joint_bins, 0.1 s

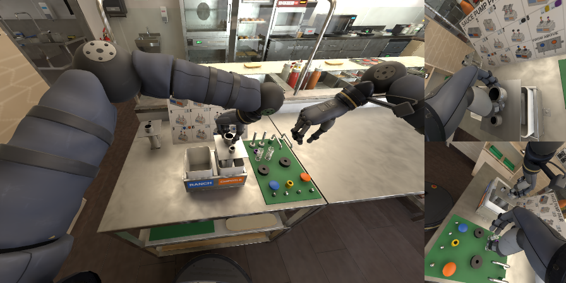R joints 86 63 -70 92 122 -89 -60, 487 -285 234, 0 0 -100, -5 100 0, 19, tips 15 29 125, 24 64 125, 6 64 125, -10 40 66, -22 39 60. L joints 113 -3 -107 86 88 -98 124, 517 -38 204, -5 4 -100, -74 -67 1, 29, tips 15 -24 124, 24 -68 125, 6 -69 125, -10 -43 56, -22 -42 51. Torso joints 648. Base. Camera 132 4 562, 71 4 -71, 6 -100 0

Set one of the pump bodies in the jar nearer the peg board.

127 128 128 128 128 129 128 51 128 128 128 128 128 128 128 128 128 128 128 128 128 128 128 117 129 132 129 117 124 131 39 128 128 128 128 128 128 128 128 128 128 128 128 128 128 128 129 128 128 128
